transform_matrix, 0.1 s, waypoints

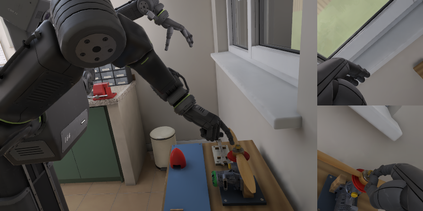R 525 -68 144, 4 -2 -100, 90 -43 5, 0, tips 27 65 79, 24 93 102, 4 34 54, -8 32 49, -18 31 46. L 480 306 387, 0 0 -100, -100 0 0, 81, tips 13 10 103, 18 -89 104, 3 -90 105, -11 -90 102, -24 -88 86. Base. Camera 450 -599 448, -9 94 -31, 99 5 -15
right matrix: 0.433 0.900 0.043 0.525 0.901 -0.432 -0.021 -0.068 0.000 0.047 -0.999 0.144; gripper: 0.000; thumb: 0.027 0.065 0.079; index: 0.024 0.093 0.102; middle: 0.004 0.034 0.054; ring: -0.008 0.032 0.049; little: -0.018 0.031 0.046
left matrix: 0.000 -1.000 -0.002 0.480 -1.000 0.000 -0.002 0.306 0.002 0.002 -1.000 0.387; gripper: 0.081; thumb: 0.013 0.010 0.103; index: 0.018 -0.089 0.104; middle: 0.003 -0.090 0.105; ring: -0.011 -0.090 0.102; little: -0.024 -0.088 0.086
base: 0.000 0.000 0.000

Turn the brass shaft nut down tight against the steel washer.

right matrix: 0.424 0.905 0.043 0.531 0.906 -0.423 -0.025 -0.065 -0.004 0.049 -0.999 0.135; thumb: 0.028 0.066 0.080; middle: 0.004 0.033 0.054; little: -0.018 0.031 0.045
left matrix: 0.000 -1.000 -0.001 0.480 -1.000 0.000 -0.001 0.306 0.001 0.001 -1.000 0.386
